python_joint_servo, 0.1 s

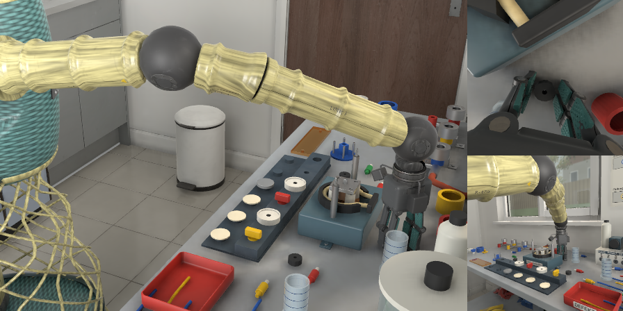R joints 106 22 30 45 -38 -68 -107, 1006 -397 19, 1 0 -100, 93 36 0, 44. Torso joints 554. Camera 680 -1482 747, -1 90 -45, 100 2 1
arm.servo_j([1.847, 0.389, 0.524, 0.785, -0.666, -1.182, -1.875])
arm.gripper.move(0.044)
torso.move(0.554)

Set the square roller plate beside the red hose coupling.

arm.servo_j([1.856, 0.392, 0.522, 0.792, -0.666, -1.184, -1.874])
